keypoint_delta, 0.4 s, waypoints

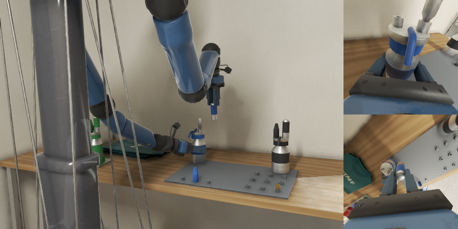R 178 204 1536, 5 99 14, 65 7 -76, 26. L 112 423 1596, 84 26 47, 48 0 -88, 71. Base. Camera 1338, 0 16 99, 100 3 0

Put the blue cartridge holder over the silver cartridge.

R449493557486506449492500488 L500500500495500510506501491 B500500500
